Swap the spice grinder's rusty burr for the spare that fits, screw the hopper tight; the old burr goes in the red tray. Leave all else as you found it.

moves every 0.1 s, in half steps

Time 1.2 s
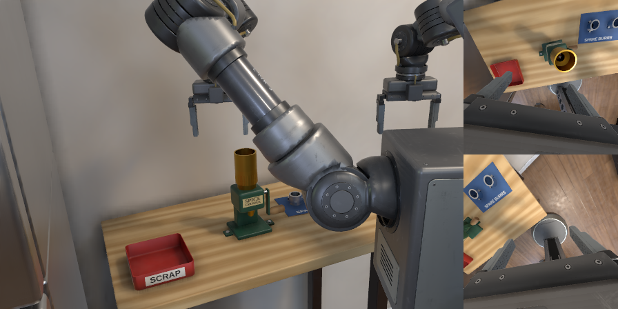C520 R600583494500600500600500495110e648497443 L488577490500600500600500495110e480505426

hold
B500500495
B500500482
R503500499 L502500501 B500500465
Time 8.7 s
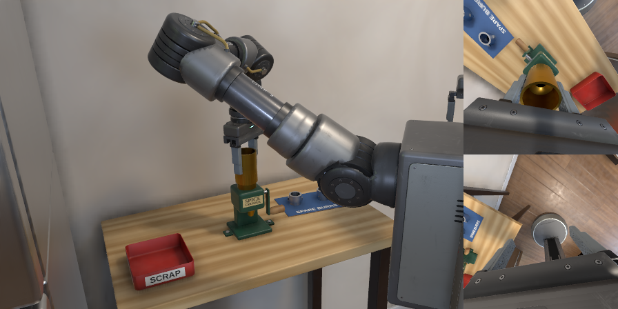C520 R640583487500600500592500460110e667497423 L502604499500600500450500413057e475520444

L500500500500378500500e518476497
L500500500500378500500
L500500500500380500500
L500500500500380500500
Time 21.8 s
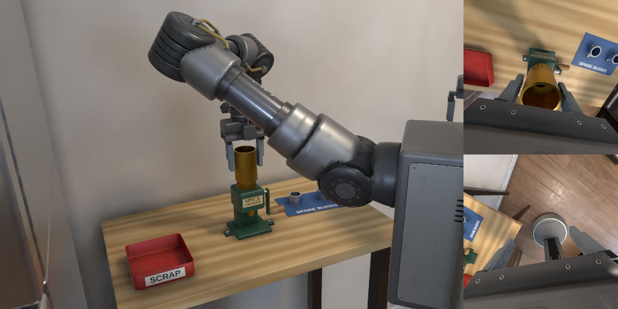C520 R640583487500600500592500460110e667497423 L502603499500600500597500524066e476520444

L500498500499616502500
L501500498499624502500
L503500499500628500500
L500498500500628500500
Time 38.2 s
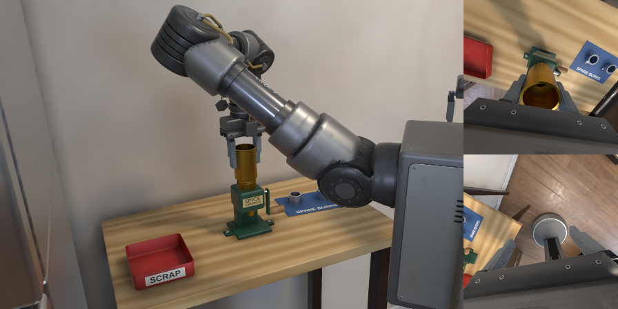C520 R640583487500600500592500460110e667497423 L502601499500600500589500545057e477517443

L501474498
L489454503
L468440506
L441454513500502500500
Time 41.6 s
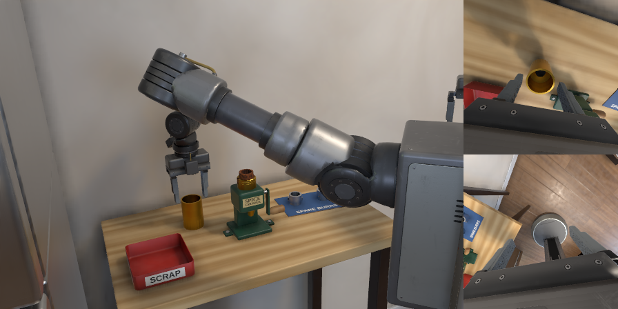C520 R640583487500600500592500460110e667497423 L464625508500600500592500539069e468534449

L537398490500504500488
L556408485500504500500
L574426482
L588444479498504499500
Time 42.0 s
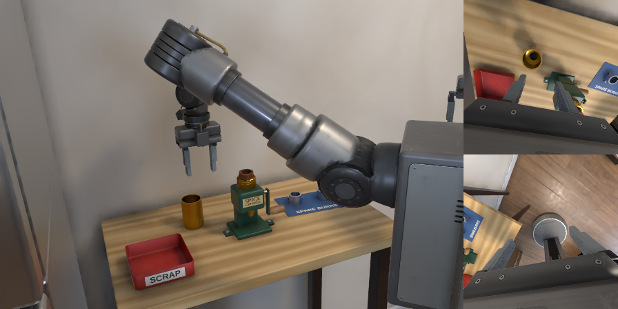C520 R640583487500600500592500460110e667497423 L474606505500600501593500536057e474522444

L596460477498504499500
L604472477
L599492476500504500500
L585522480e501502510
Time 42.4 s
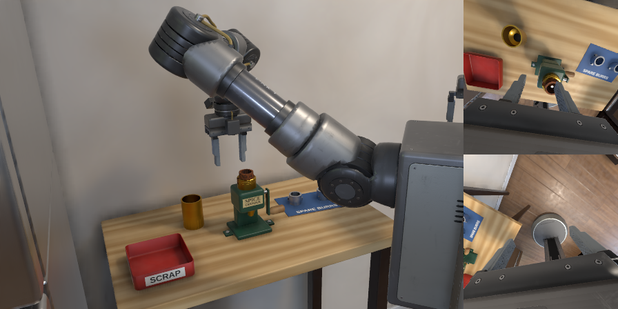C520 R640583487500600500592500460110e667497423 L494600501499600500594501534057e477517442

L558542486499502497500
L529546495
L507534500
hold
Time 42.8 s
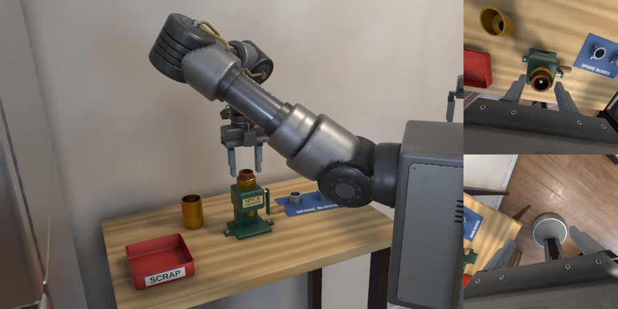C520 R640583487500600500592500460110e667497423 L502608499500600500594500533057e475521445

hold
hold
L503500499500502500474
hold
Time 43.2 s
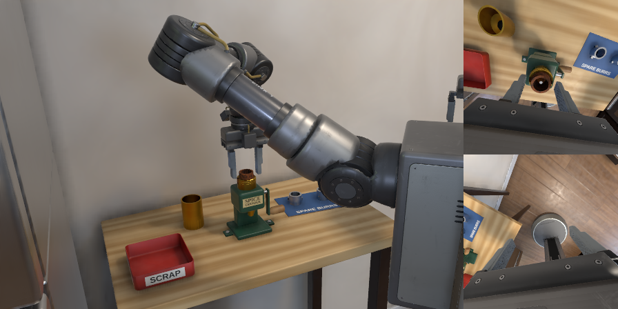C520 R640583487500600500592500460110e667497423 L502609499500600500595500533057e475521445

L500500500500500500500
hold
hold
hold
L500500500500500500493
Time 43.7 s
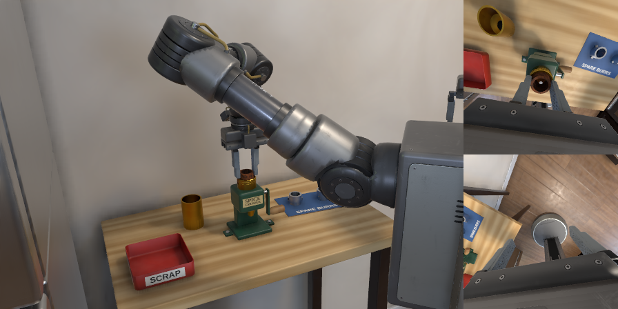C520 R640583487500600500592500460110e667497423 L502609499500600500595500533037e475521445

L500500500500500500504
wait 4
L500480500
L498460499
L487434490
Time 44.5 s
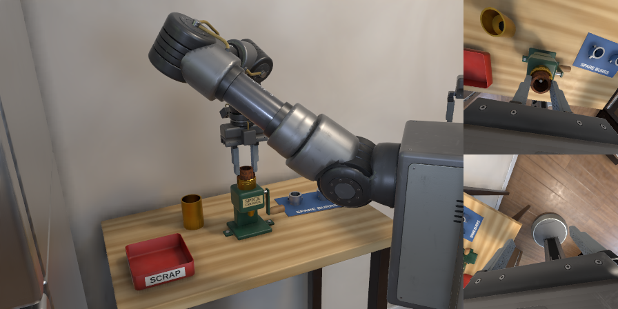C520 R640583487500600500592500460110e667497423 L502605499500600500595500533037e476519444

L471424478
L445450456
L422490440
L411522435
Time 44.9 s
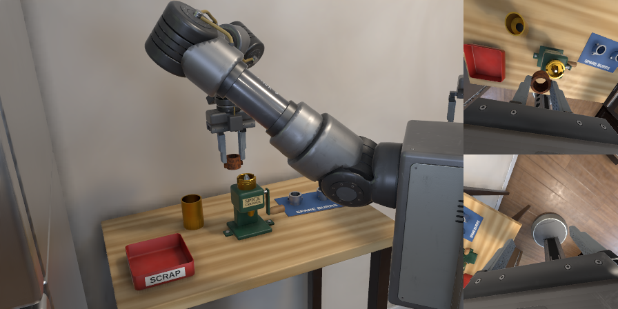C520 R641583487500600500592500460110e667497423 L492596491500600500595500532037e476516431

L410536437
L414544438e479526435
L418546438e483524440
L418550438e485526444
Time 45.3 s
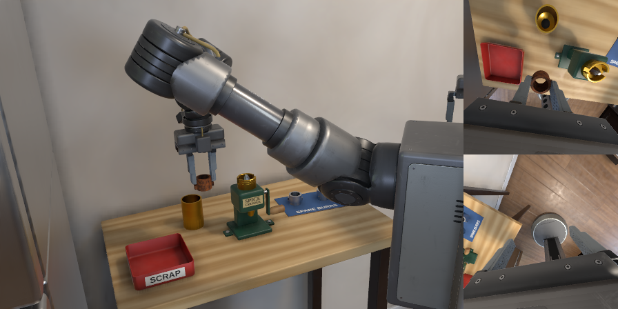C520 R640583487500600500592500460110e667497423 L474604479501600500595499532037e471522417

L418552438
L416554439
L419556441
L424562444
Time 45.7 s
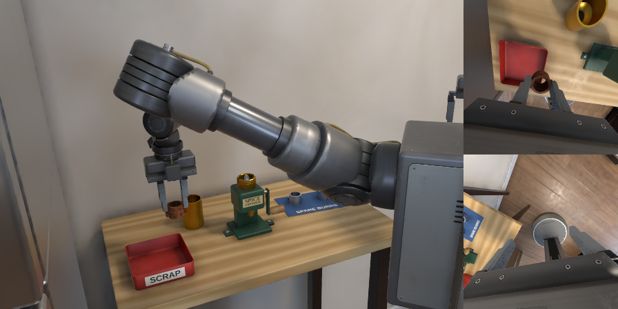C520 R640583487500600500592500460110e667497423 L457616466501600500595499532037e468528408

L434564450
L456558468
L479546485
L493526496
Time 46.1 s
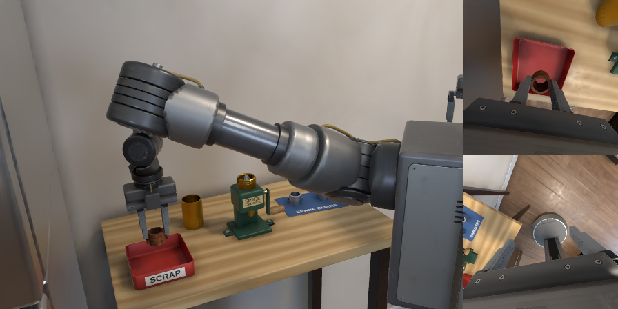C520 R640583487500600500592500460110e667497423 L448627459501600500595500533037e465535404

hold
hold
hold
hold
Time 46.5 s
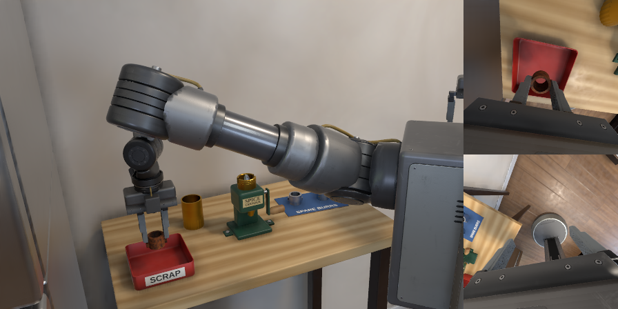C520 R640583487500600500592500460110e667497423 L447629459500600500595500533037e465536404

L500514500
L500532500
L500552500
L500562500
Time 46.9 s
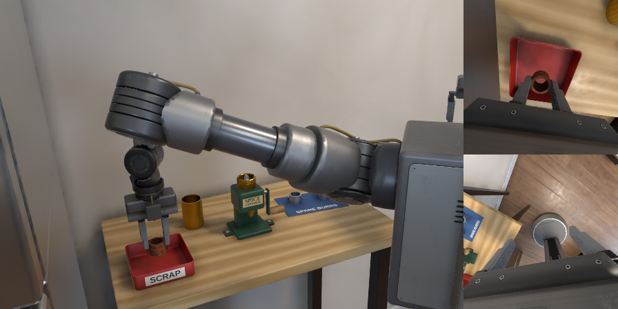C520 R640583487500600500592500460110e667497423 L447635459500600500595500533037e463539405

L500552500
L501532498
L503512499
hold
